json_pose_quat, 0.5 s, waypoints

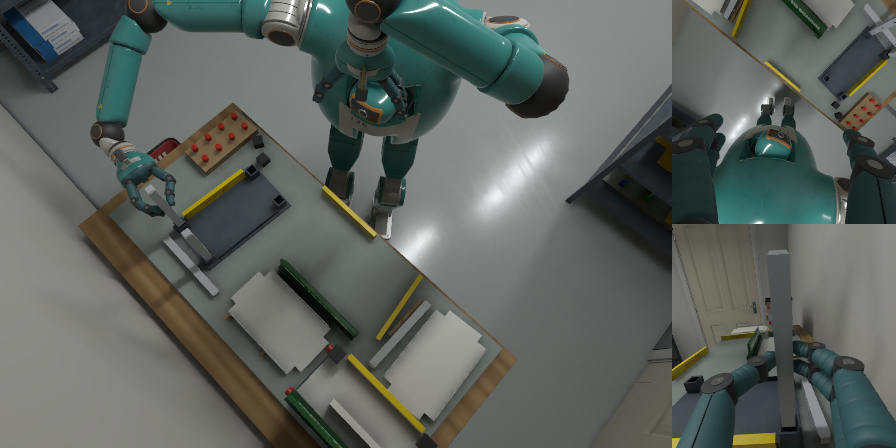R 457 -442 153, 64 77 0, 77 -64 -1, 12, tips 0 -14 145, 12 15 147, -12 15 147. L 302 -40 419, 0 0 -100, 0 -100 0, 126, tips 0 75 145, 12 -74 147, -12 -74 147. Base. Camera 774 -14 1092, -34 -4 -94, -16 99 1
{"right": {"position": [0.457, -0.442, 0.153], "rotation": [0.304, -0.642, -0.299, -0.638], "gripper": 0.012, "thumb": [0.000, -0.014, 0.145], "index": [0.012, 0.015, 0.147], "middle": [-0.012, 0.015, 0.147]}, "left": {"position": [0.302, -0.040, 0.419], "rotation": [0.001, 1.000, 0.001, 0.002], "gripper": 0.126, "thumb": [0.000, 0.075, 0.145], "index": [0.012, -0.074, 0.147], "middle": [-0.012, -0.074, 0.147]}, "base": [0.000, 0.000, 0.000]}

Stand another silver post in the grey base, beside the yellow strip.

{"right": {"position": [0.457, -0.442, 0.140], "rotation": [0.301, -0.643, -0.298, -0.638], "gripper": 0.001, "thumb": [0.000, 0.007, 0.134], "index": [0.012, -0.004, 0.139], "middle": [-0.012, -0.001, 0.140]}, "left": {"rotation": [0.003, 1.000, 0.001, 0.010]}}
